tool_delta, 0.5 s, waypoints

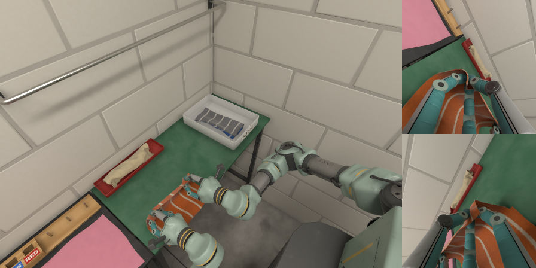R -73 710 448, -75 29 59, 23 96 -18, 1, tips 0 -3 148, 8 7 148, -8 8 148. L -182 712 315, -75 30 59, -24 -95 18, 0, tips 0 3 148, 8 -7 148, -9 -5 148. Base. Camera 1625, -2 72 70, 100 3 0

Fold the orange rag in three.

R500508502500500499515t500519488i478484483m522485484 L499492502500500500518t500481488i478516484m522513484 B500500500
